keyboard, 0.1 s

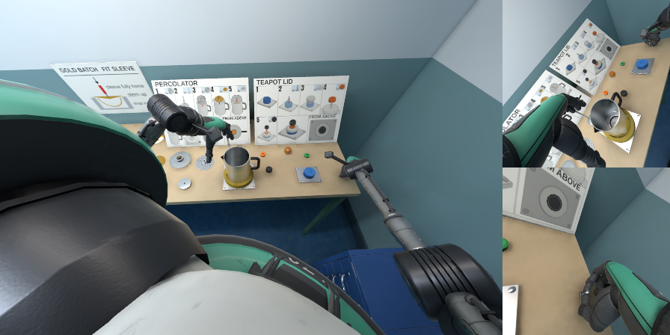R 408 634 413, 6 100 8, 63 -10 77, 0, tips 18 36 106, 20 53 108, 6 44 69, -10 40 62, -21 40 56. L -104 409 368, 0 100 0, -51 0 -86, 96, tips 15 12 123, 21 -106 124, 4 -106 125, -13 -107 122, -28 -104 102. Base. Head 31 54. Camera 1438, -1 82 57, 100 1 0

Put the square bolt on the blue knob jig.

-
